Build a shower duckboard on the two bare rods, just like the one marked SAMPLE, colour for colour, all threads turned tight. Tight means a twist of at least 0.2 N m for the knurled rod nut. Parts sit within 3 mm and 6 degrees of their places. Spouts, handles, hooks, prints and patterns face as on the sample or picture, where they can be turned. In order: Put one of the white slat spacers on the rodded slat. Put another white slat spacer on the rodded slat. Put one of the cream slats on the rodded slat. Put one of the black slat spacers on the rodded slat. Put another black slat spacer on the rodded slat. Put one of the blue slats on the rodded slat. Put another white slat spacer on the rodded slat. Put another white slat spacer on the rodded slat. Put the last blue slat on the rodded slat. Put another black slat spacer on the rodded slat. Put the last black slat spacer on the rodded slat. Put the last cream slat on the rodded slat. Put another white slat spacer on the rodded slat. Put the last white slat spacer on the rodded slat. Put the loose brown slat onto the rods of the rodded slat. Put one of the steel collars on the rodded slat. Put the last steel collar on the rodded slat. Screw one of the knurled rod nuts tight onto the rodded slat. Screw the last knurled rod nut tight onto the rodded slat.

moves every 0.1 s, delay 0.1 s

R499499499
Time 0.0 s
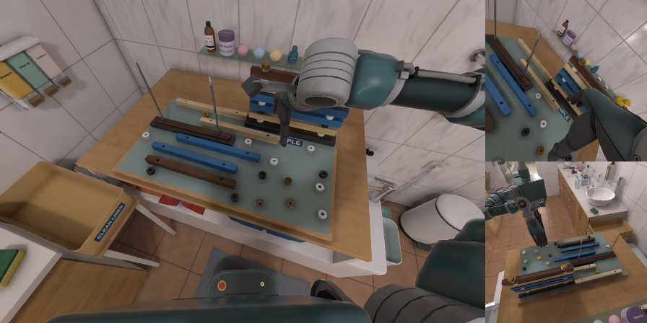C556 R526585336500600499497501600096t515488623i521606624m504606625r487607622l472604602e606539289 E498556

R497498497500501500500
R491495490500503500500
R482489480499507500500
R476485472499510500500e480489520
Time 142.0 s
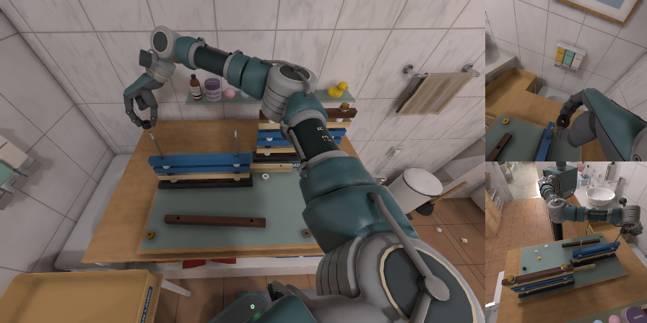C550 R430585359498594466400500506022t515527625i523564625m507565625r490543556l478542551e527550338 E468550

R504501491t501507498i499496499
R501503495t501506498m500499499r500499501
R500504498l501500501
R499505498t501508498i499494498m500498499
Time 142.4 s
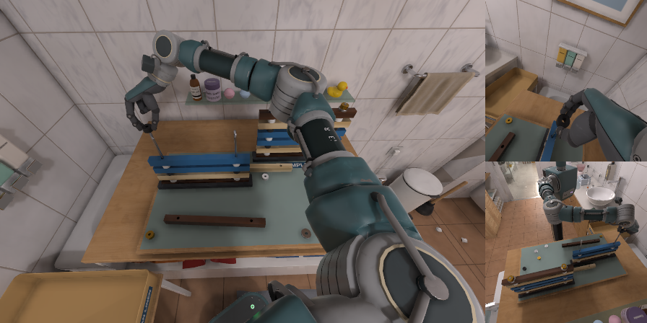C550 R431586357497594467400499506022t515527624i523565625m507565625r490543556l478542551e529551338 E468550

R500506498t501511498i499493498m499496499
R500509498t502513497i499492498m499495499r499501499l500500499
R500515498
R500524498e499509501
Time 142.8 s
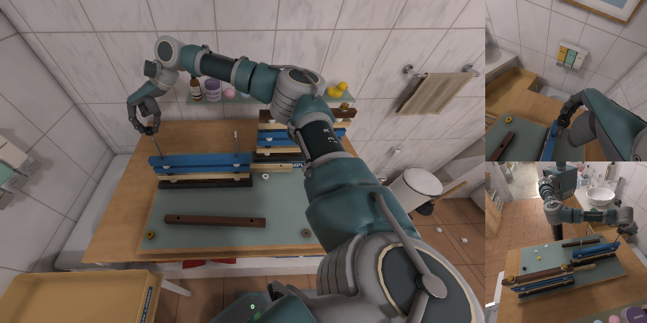C550 R431589357497594467400499506021t515528624i523564625m506565625r490543557l478542552e529553338 E468550

R500534498t501511498i499493498m500496499
R500542498t501510498m500497499
R500544498t501509498i499494498
R500541498t501507498i499495498m500498499
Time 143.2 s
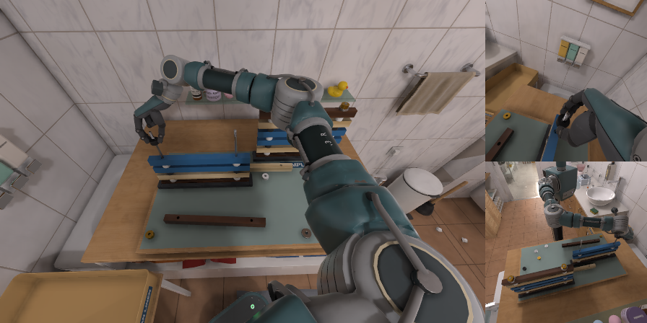C550 R431604357497594467400499506022t515528625i523564625m506565625r490543556l478542551e529560338 E468550

R500532498t501506499i500496499e498515498
R500522498m501499500r500500501l501500501
R500512499t501508498i499495499
R499505498
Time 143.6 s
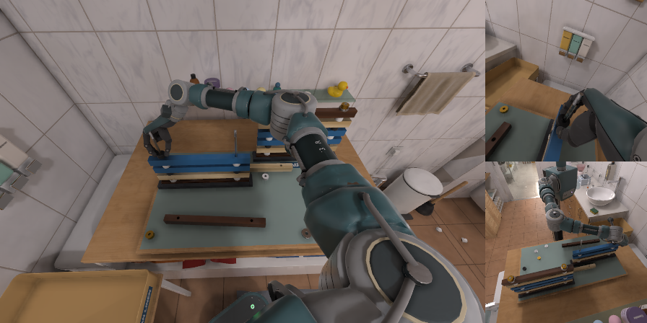C550 R431616357497594467400499506022t515527625i524564625m507565625r490543557l478542552e529565337 E468550

Rt500507498m500498499
R500500498t500506498
hold
Rt501508498
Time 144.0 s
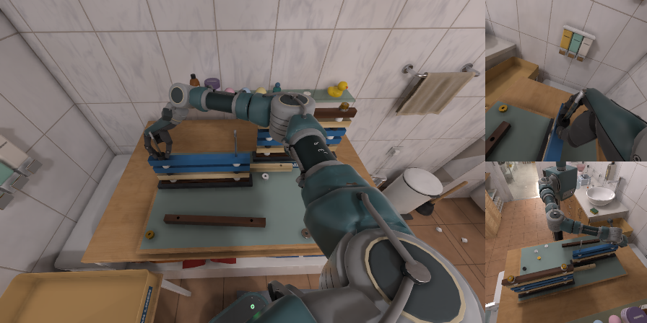C550 R431617357497594467400499506022t515527624i523564625m507565625r490543557l479542552e529565337 E468550

Rt501511498i499493498m500496499r500500499l500500499
Rt501513497i499492498
R501499499
Rt501511498
Rt502510498i499493498
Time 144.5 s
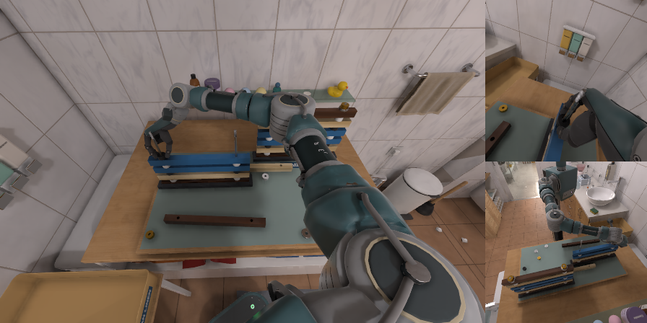C550 R431617357497594467400499506021t515528624i523564625m507565625r490543556l478542551e529565338 E468550

Rt502509498
Rt501506498i499495498m500498499
Rt500502500i500498500m500499500
Rt499500500i500501500m500501500
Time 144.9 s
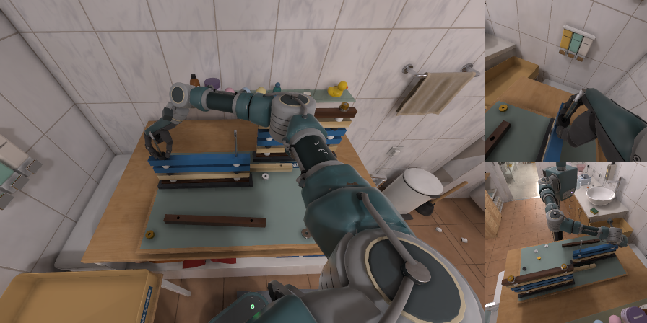C550 R431616357497594467400499506022t515527624i523565625m507565625r490543556l478542551e529565337 E468550

Rt500499500i500501500m500502500
Rt500499500i500502500m500502500
Rt500498500i500502500m500503500
Rt500495500i500506500m500505500r500499501l500499501
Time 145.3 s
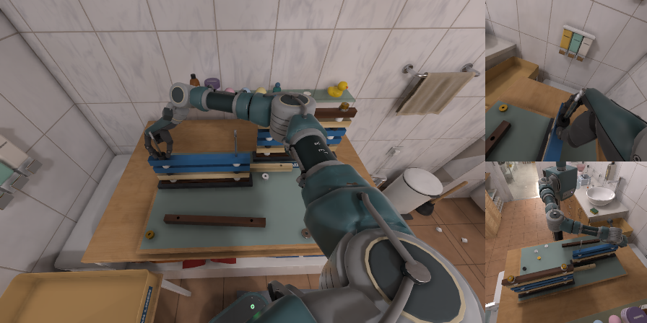C550 R431616357497594467400499506026t515526625i523567626m507567625r490543556l478542551e529565337 E468550

Rt500493500i500507500m500506500r500498504l500499504
Rt500495500r500499504l500499503
Rl501499506
Rr500498504l501499504
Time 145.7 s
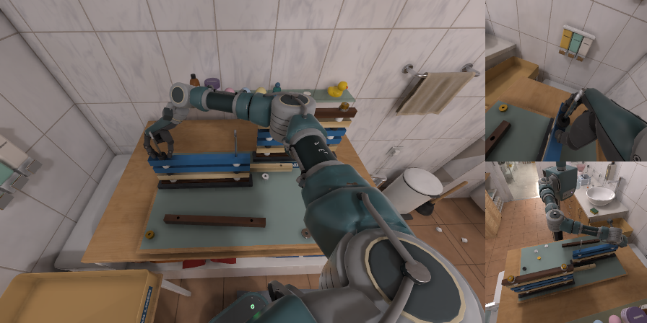C550 R431616357497594467400499506039t515520625i524574626m507574625r490541560l478540555e529565337 E468550

Rm499501500l501499504
Rr500499503
Rr500500502
R500498500
